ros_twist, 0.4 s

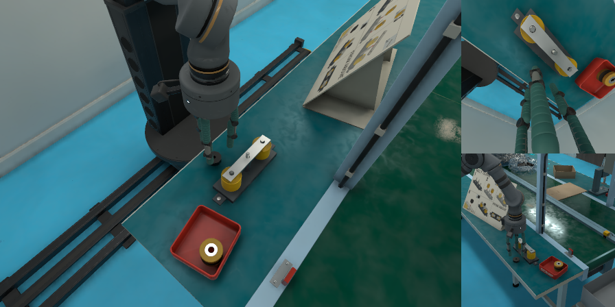R 488 -310 818, 0 0 -100, 100 -8 0, 56. Camera 742 -566 1299, -36 45 -82, 77 64 1

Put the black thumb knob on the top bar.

twist: {linear: {x: -0.007, y: -0.003, z: -0.035}, angular: {x: 0.00, y: 0.00, z: 0.05}}
gripper: {position: 0.056}
